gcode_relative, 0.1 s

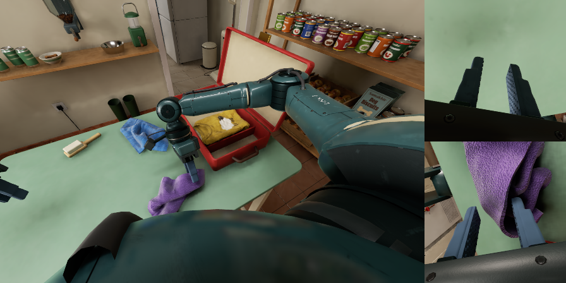R 347 -103 62, -50 1 -87, 87 1 -50, 38. L 459 305 137, 0 -8 -100, -36 -93 8, 28. Base. Head -29 49. Camera 98 -37 503, 58 -32 -75, -48 -88 0

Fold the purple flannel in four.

T1 G91 G1 X-0.3 Y0.0 Z0.7 A0.0 B0.0 C0.0 S31.2
